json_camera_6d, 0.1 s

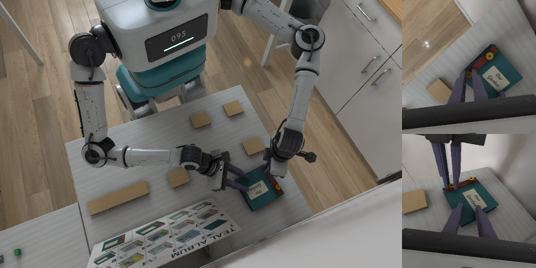R 156 172 1014, 72 39 57, -15 89 -42, 35. L 240 129 1034, -3 42 91, -14 89 -42, 16. Base. Camera 1024, 3 -42 -90
{"right": {"position": [0.156, 0.172, 1.014], "rotation": [0.677, -0.219, -0.703, -0.151, 0.893, -0.424], "gripper": 0.035}, "left": {"position": [0.240, 0.129, 1.034], "rotation": [0.989, 0.144, -0.033, -0.144, 0.895, -0.423], "gripper": 0.016}, "base": [0.000, 0.000, 0.000]}

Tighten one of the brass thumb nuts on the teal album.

{"right": {"position": [0.156, 0.174, 1.017], "rotation": [0.683, -0.215, -0.698, -0.151, 0.893, -0.423], "gripper": 0.035}, "left": {"position": [0.240, 0.129, 1.034], "rotation": [0.795, 0.559, -0.234, -0.606, 0.713, -0.353], "gripper": 0.000}, "base": [0.000, 0.000, 0.001]}
